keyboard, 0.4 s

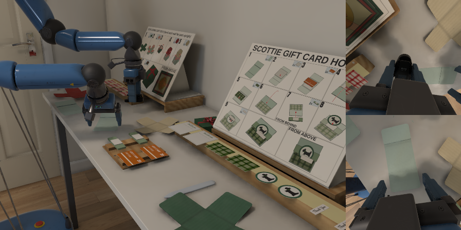R -246 416 1059, -2 87 50, 100 0 2, 94. L -156 382 1233, 0 100 0, -25 0 -97, 42. Base. Camera 452, 0 35 94, 100 1 0

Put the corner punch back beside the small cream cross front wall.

L> d10 f6 s17 e32 x8
